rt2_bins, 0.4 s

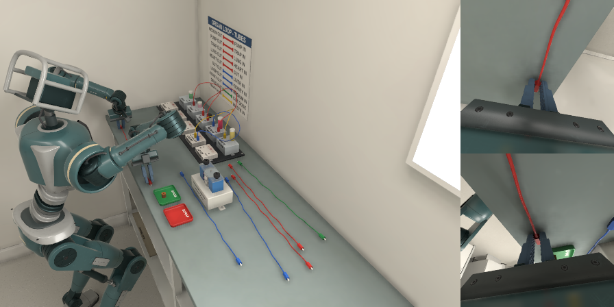R 287 -185 15, -16 -42 -89, 93 -36 0, 13. L 464 299 15, 13 33 -93, -94 35 0, 13. Base. Camera -396 -1267 973, 62 56 -55, 68 -73 2

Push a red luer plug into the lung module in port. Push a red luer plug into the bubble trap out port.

0 128 128 133 129 127 127 255 128 128 133 127 128 129 255 128 128 128
